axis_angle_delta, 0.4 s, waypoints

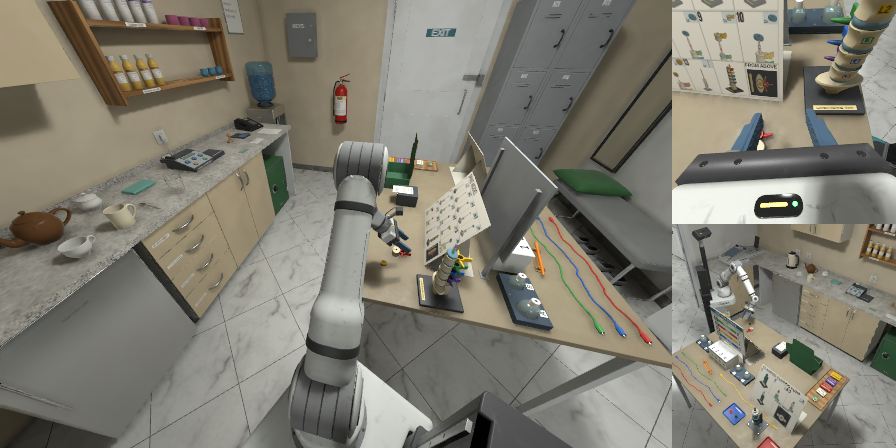R 144 -578 133, -65 -41 -65, -53 85 0, 58. Base. Head -52 39. Camera -24 83 743, 47 -61 -63, -79 -61 0

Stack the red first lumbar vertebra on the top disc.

position: 6.4 -4.4 -7.1; rotation: -0.42 0.73 0.55 5.4
head: -0.1 0.0
